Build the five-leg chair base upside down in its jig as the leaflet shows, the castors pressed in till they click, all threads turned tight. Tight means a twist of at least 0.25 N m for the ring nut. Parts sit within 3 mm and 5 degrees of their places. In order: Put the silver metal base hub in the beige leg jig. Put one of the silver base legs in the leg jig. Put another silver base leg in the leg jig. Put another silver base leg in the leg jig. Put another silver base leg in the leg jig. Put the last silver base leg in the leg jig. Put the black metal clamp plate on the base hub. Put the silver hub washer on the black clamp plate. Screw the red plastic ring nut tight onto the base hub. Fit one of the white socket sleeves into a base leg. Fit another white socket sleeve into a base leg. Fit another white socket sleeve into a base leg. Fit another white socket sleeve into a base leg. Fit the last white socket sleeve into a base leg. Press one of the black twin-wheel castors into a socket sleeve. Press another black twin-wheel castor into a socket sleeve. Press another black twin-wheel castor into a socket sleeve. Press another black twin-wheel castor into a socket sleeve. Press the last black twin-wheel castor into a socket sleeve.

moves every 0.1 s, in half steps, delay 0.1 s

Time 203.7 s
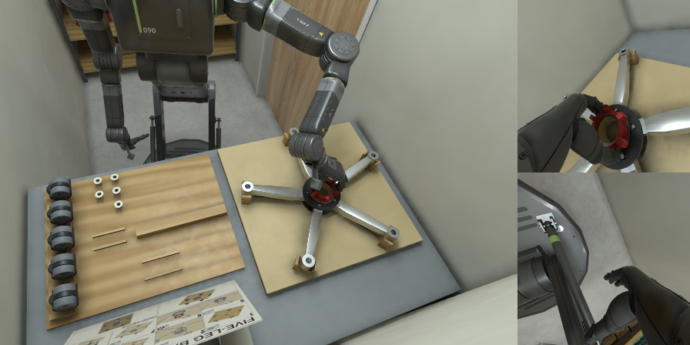C557 R393824491549554568431572492096t515488623i521606624m504606625r488607622l472604602e383713502 L577718378500600500400500493070t515498624i524412625m506413625r490458556l478459551e575647448

hold
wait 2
L499500497500502500500
L499502497500516500500
L500502500500534500500
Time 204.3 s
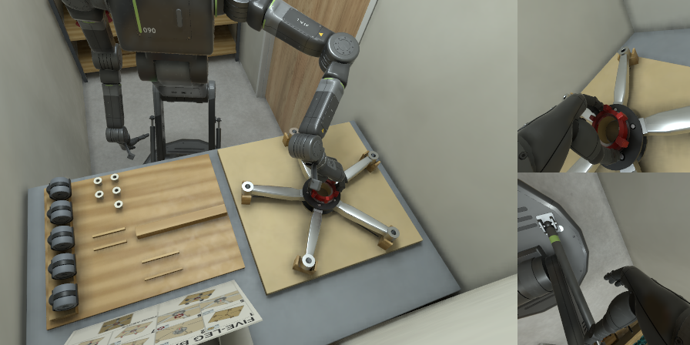C557 R393824491549554568431572492096t515488623i521606624m504606625r488607622l472604602e383713502 L577719378500600500400500493070t515498624i524412625m506413625r490458556l478459551e575648448

L498500499500552500500e519484537
L499500497500564500500
L499500497500574500500
L498500499500576500500
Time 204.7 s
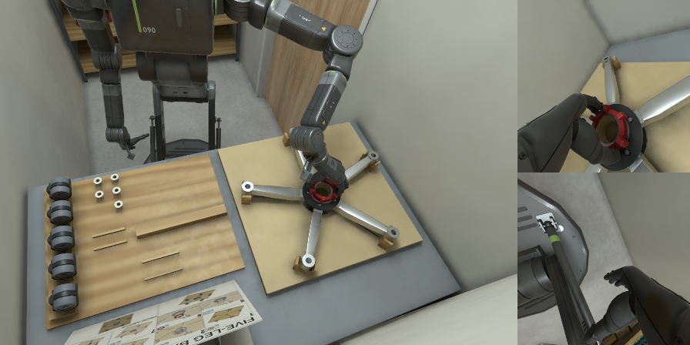C557 R393824491549554568431572492096t515488623i521606624m504606625r488607622l472604602e383713501 L578719378500600500404500528070t515499624i524413625m506413625r490458556l478459551e578645455

L498500499500576500500
L498500499500578500500
L498500499499576502500t499477500m501512498r500499499
L498500499499570502500
